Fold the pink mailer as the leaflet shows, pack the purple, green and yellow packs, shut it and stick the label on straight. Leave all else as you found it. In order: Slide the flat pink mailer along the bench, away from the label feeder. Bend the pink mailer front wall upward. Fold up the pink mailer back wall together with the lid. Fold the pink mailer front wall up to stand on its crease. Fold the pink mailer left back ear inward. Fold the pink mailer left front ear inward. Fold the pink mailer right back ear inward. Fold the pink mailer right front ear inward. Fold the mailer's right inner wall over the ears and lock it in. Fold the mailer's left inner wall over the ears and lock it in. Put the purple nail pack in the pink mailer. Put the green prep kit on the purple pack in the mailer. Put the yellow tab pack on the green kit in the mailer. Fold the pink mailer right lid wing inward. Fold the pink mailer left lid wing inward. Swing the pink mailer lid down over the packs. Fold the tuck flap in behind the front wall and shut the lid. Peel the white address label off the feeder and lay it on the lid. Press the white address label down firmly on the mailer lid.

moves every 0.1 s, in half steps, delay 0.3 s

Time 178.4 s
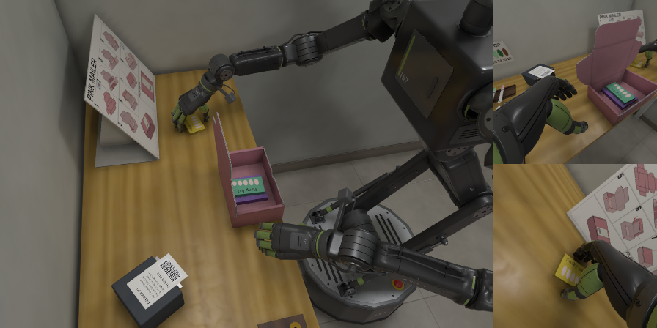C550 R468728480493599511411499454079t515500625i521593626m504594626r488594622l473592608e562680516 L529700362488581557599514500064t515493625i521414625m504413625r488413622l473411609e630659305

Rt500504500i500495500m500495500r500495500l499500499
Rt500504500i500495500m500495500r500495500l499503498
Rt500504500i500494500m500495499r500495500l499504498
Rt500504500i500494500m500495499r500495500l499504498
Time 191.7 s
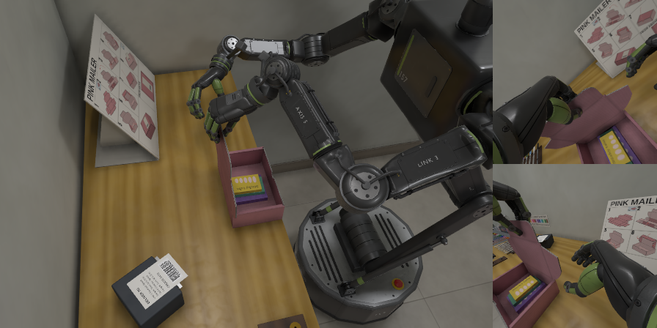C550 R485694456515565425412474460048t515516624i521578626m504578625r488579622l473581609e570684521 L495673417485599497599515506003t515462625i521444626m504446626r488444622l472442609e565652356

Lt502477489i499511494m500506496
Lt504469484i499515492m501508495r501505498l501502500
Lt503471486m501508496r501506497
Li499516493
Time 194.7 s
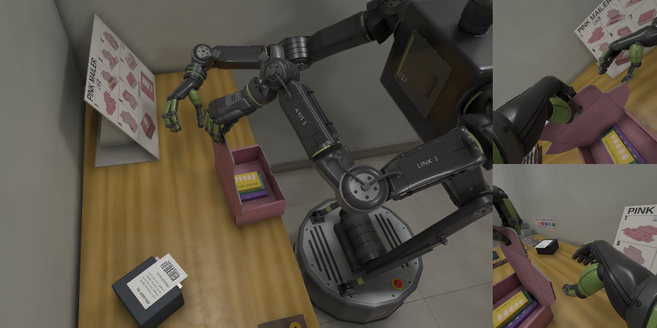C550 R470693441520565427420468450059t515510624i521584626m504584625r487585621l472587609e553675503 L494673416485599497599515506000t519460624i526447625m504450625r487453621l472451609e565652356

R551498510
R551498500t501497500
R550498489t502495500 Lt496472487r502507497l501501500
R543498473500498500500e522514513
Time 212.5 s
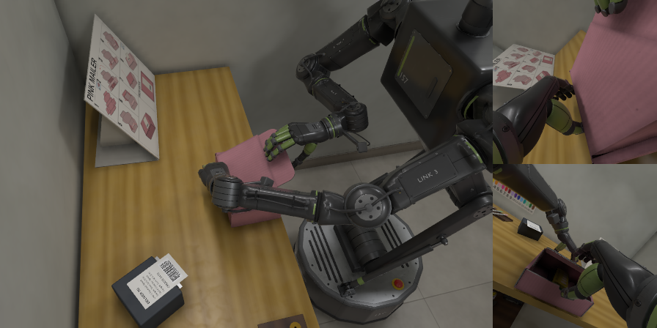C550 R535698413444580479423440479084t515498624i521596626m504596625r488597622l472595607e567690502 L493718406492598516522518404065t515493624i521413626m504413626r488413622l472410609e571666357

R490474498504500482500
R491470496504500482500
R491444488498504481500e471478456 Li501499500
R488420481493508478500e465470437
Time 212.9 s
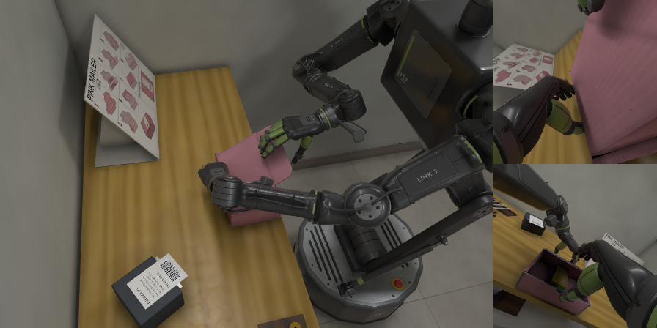C550 R533693413455588482415452477090t515494624i521599625m504599625r488600622l472599605e563688498 L493718406492598516522518404065t515493624i521413626m504413626r488413622l472410609e571666357

R488422483493506484500e468470443
R490442491498502491500
R494468499 L504498501
hold
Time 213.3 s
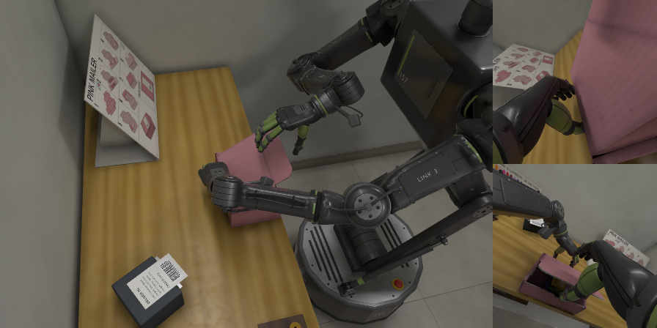C550 R531682410469593482408465481090t515494624i521599625m504599625r488600622l472600605e557683489 L493718406492598516522518404066t515493624i521413626m504413626r488413622l472410609e571666357

hold
hold
Li500501500
hold
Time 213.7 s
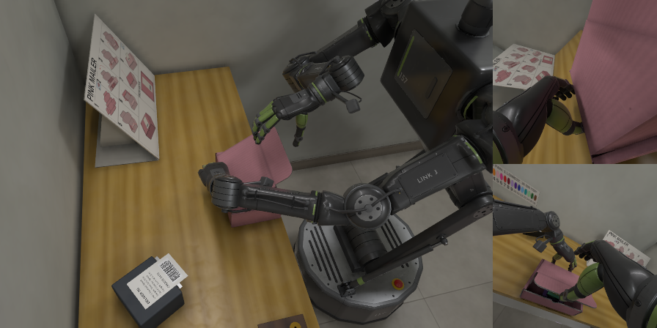C550 R529674409472594481407469482090t515494624i521599625m504599625r488600622l472600605e554680484 L493718406492598517522518404066t515493624i521412626m504413626r488413622l472410609e571666357

R501498502
L504498499
R501498502
hold
hold
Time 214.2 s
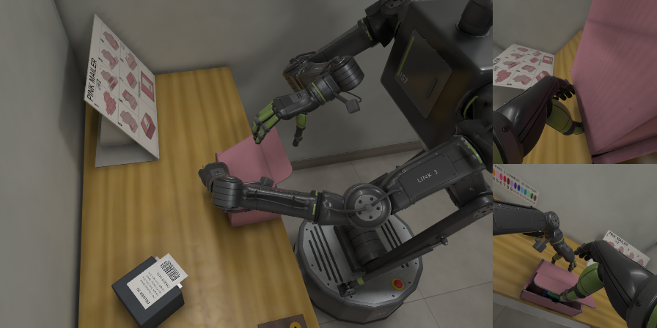C550 R529674409472594481407469482090t515494624i521599625m504599625r488600622l472600605e554680484 L493718406492598517522518404066t515493624i521413625m504413626r488413622l472410609e571666357

R469520501500496498500
R440544501502492492500 Li500501499
R456566504504494484500
R489578504504496481500e519518525
R515582506506498475500e523522518 Li500499500
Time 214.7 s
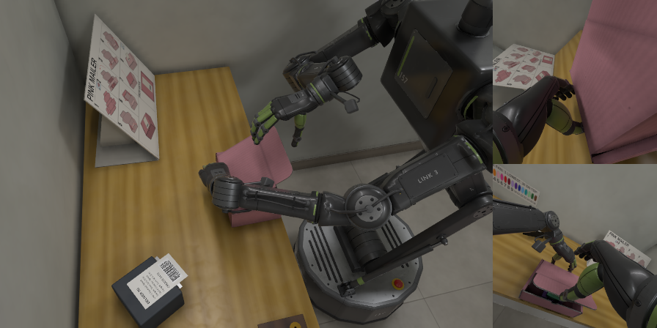C550 R526676409473594481407469481090t515494624i521599625m504599625r488600622l472600605e554680486 L493718405492598517523518404066t515493624i521413625m504413626r488413622l472410609e571666356

R527582506506500473500e524524512 Li500499501
R525572506505500479500
R517560506503500488500
R511558505502500492500t500499500
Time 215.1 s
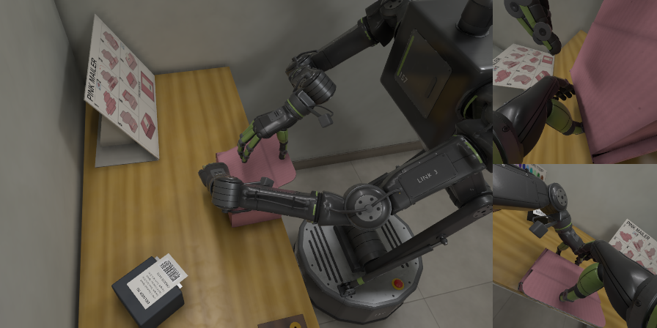C550 R522692410488598484404485477089t515495624i521599625m504599625r488600621l472600605e558684491 L493718406492598516522518404065t515493624i521414625m504413626r488413622l472410609e571666356

R512554503501500494500
R509540504498500510500
R505524503494500527500
R505520503492502533500
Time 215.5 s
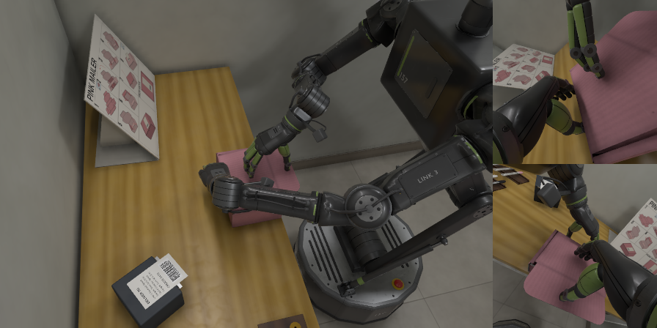C550 R526707411500599486403497477089t515495624i521599625m504599625r488600621l472600605e563689494 L493718405492598516522518404066t515493624i521413625m504413626r488413622l472410609e571666356

R504522501492502533500
R502524500492500533500 L500498500
R502524500492500533500t500502500m500501500e527512525
R502518500495500521500
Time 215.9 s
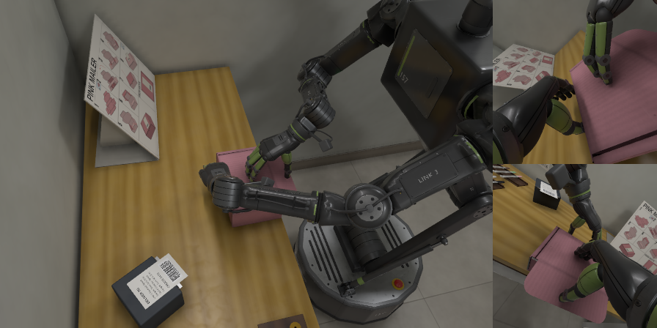C550 R527713412486597483404482477091t515493624i521599625m504599625r488600621l472600605e569692498 L493718406492598516522518404066t515493624i521413625m504413626r488413622l472410609e571666356

R504506501500498510500
R515486499501484504500t499502501
R528466496501470504500
R536450496501466504500
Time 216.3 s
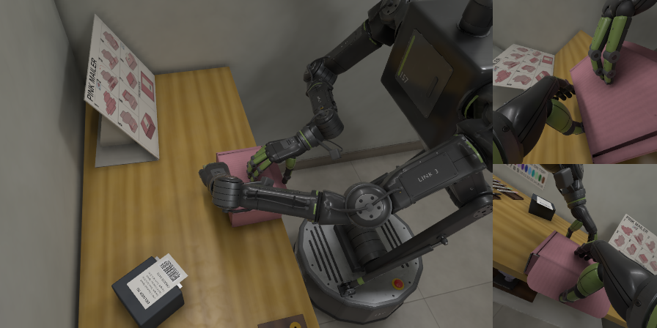C550 R528716411467592478410462478091t515493624i521599625m504600625r488600621l472600605e574695503 L493718406492598516522518404066t515493624i521413625m504413626r488413622l472410609e571666357

R538448494503464505500t499501500
R530452495503462505500e468462534
R519458496501462504500e465456537
R511464498501464504500t500499500e467454537
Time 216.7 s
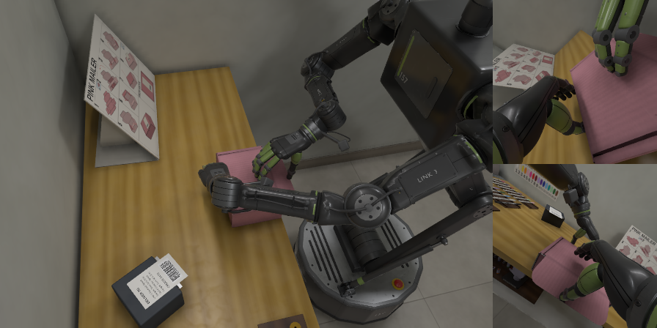C550 R533710411469591473416461462089t515495625i521599625m504600625r488600621l472600605e572692508 L493718406492598516522518404066t515493624i521413625m504413626r488413622l472410609e571666357

R506468501501464502500e469450536
R504470501501464502500e470446534
R504472501501464502500e470444532
R503472503501464502500e470440530
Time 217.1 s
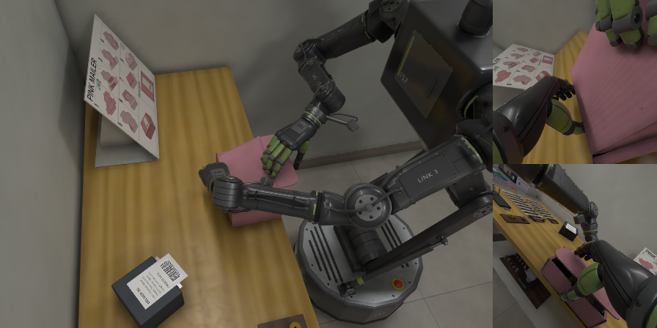C550 R538702410475591467432459440089t514495625i521599625m504600625r488600621l472600605e565683515 L493718406492598516522518404066t515493624i521413625m504413626r488413622l472410609e571666356

R503474503501466502500
R503484503501480502500
R502492500500494500500
hold
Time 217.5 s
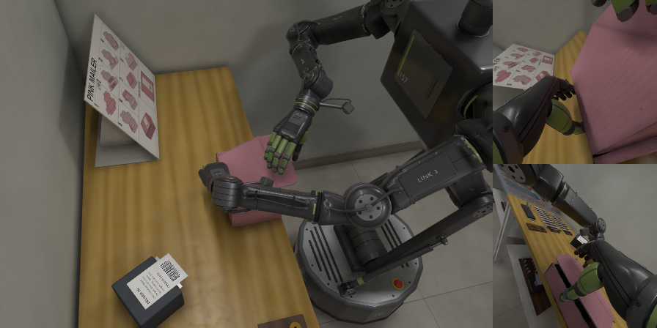C550 R538696410483591463451459423090t514495625i521599625m504600625r488600621l472600605e558671523 L493718406492598516522518404066t515493624i521413625m504413626r488413622l472410609e571666356

hold
R493510496505500497500 L502498499502494490500
R485520493509502496500 L502498499504490481500
R483516492 L502496500504492484500
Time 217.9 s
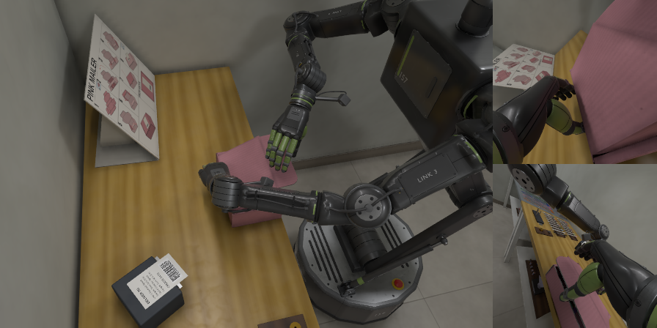C550 R538694411486591462458459419090t514495625i521599625m504600625r488600621l472600605e556666524 L493718406492598516522518404066t515493624i521413625m504413626r488413622l472410609e571666356

R485508494500500498500 L502496500
R488504499494498499500
R487506501488498497500
R487504503482496496500
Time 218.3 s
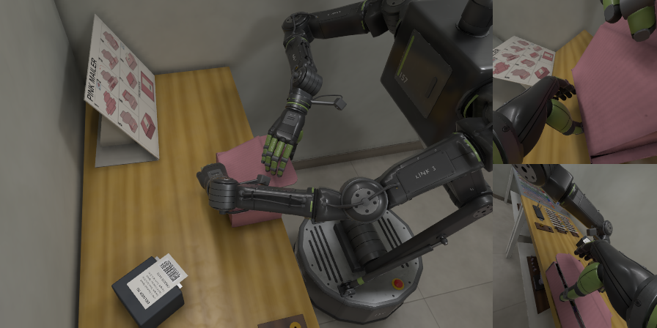C550 R535697410488593465457464418090t515495625i521599625m504600625r488600621l472600605e555666522 L493718406501598518529517406066t515493624i521413625m504413626r488413622l472410609e569664359

R489502504479496495500t499501500
R488502506476496497500t497503500
R487504505474494496500
R482506506471492493500t495504500 Lt502501501
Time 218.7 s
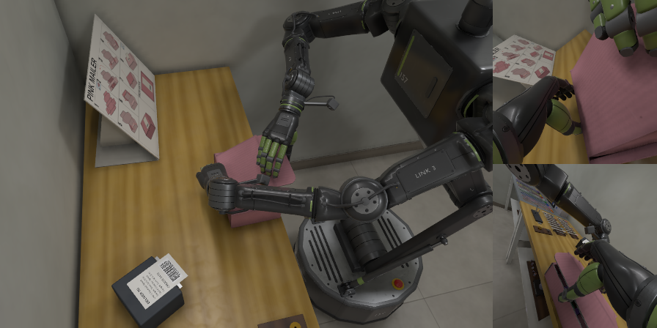C550 R533698410491590458457458420092t517492624i521599625m504600625r488600621l472600605e556666524 L493718405501598518529517406066t514493624i521413625m504413626r488413622l472410609e569664359

R478508505468492495500t494504500 Lt503501501
R476512505476496497500t493504500 Li502500500
R477514501486498497500 Lt502500500
R479514495t494503500 Lt501494500i502503500m501502500
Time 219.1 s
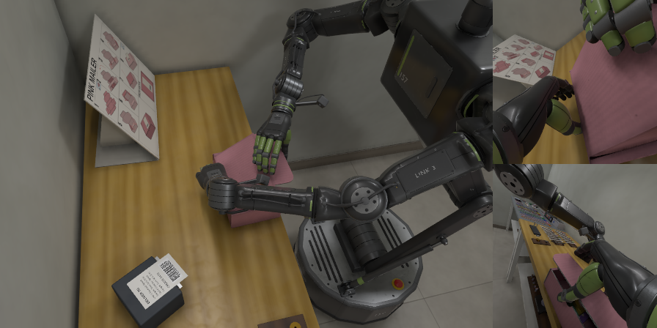C550 R530698410497581441458445428092t519493624i521599625m504600625r488600621l472600605e559666529 L493718405501598518530517406066t514494624i520413625m504413626r488413622l472410609e569664359

R479516493498498501500 Lt500486499i501507500m501504499
R479518493 Lt500481498i501510500m500505499
R481516494502498499500t496502501i500496501 Lt500488499i502507500m500502500
R488514491514498491500i500495502 Lt499511500i502496500m500496500
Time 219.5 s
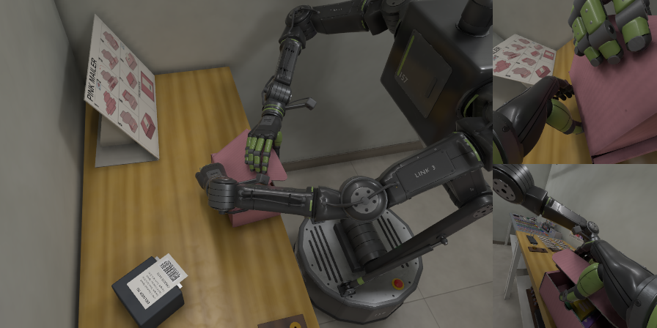C550 R525701411499573431457438434091t515495624i521601625m504600625r488600621l472600605e558664528 L493718405501598518530517406066t516494625i519413625m504413626r488413622l472410609e569664359

R493518488526500484500i500494502 Li502493500
R496522483531500481500t498503501i500492502m500499500 Li503493500
R500526482533500481500t498504501i500488503
R506528481536498486500t500505502i500491503m500498501r500496500l500498501 Li505495500
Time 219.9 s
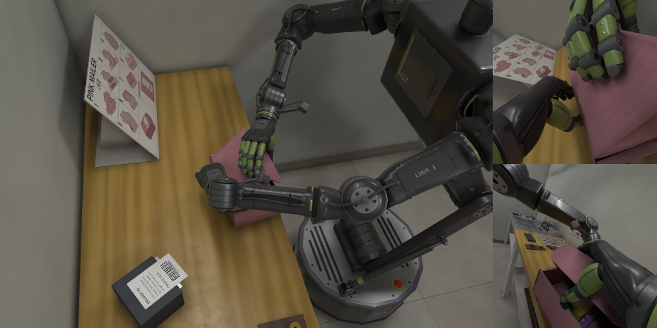C550 R521703410499575434456440433094t513493624i521604624m504600625r488600621l472600605e554661526 L492718405501598518531517406048t515480624i518417625m504416625r488413622l472410609e569664359

R512524482539496493500t500511502l500497502e453430446 Li505495500
R514516485539496499500t501514503m500497501e459438445 Li505496500
R511512488540496505500t499511502i500497501e467454445
R512518491540496505500t496508501i500494501m500496500r500499500e472464442
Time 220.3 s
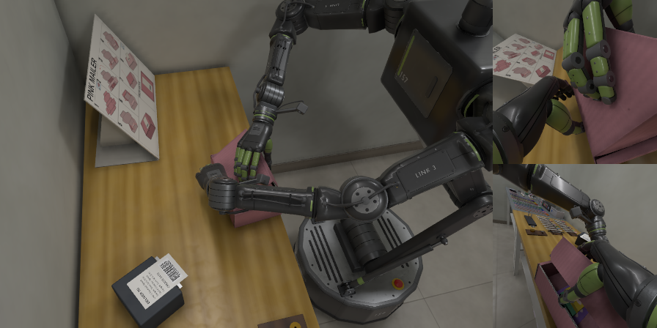C550 R520707409506587452448461424096t514491624i521604624m504601625r488599621l472599605e547653519 L493718405501598518530517406065t514493624i519413625m504413625r488413622l472410609e569664359

R510522490540496505500t493505500m500495500e475468439
R506522493528498502500t496506501i500493502m500496501e482474453
R502514499515498499500t496507500e491482477 Li501497499
Rt497510501i500496501e495490487
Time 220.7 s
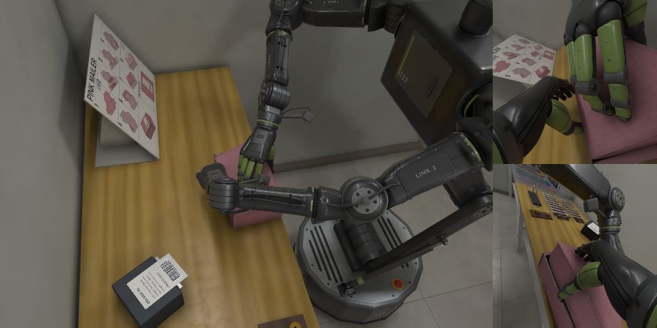C550 R521709407503597475449480416091t519496625i521603625m504602625r488596621l473595607e541644510 L493718405501598518530517406066t514493624i522412626m504412625r488413622l472410609e569664359

Rt496511502i500496501m500498501 Li500498500
R505502505
R515486522503496497500t496507501i500498501m500499501 Li501498500
R527468545501496496500t496507500i500496500m500497500
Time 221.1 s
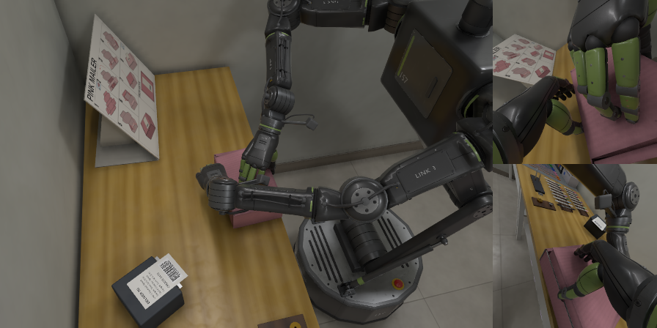C550 R521711407501599485450488414087t519497625i521598626m504599625r488595621l473595607e539642506 L493718405501598518530517406066t514493624i522412625m504412625r488413622l472410609e569664359

R529464568497494497500t498510500i500495501m500497500 Li501500500
R527478580495492497500t499508500i500496500r500504500l500505498 Li499501500
R516512553497494497500t499488498i500505498m500502500 Li499502500
R507540516r500504500
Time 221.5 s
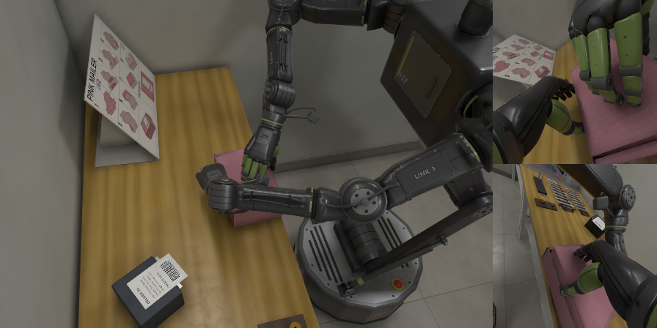C550 R524708411503599485451489414078t516504626i521596627m504598626r488595621l472595607e540639511 L493718405501598518529517406067t514493624i522410625m504412625r488413622l472410609e569664359

R502538499 Li499502500
R503516497
hold
hold
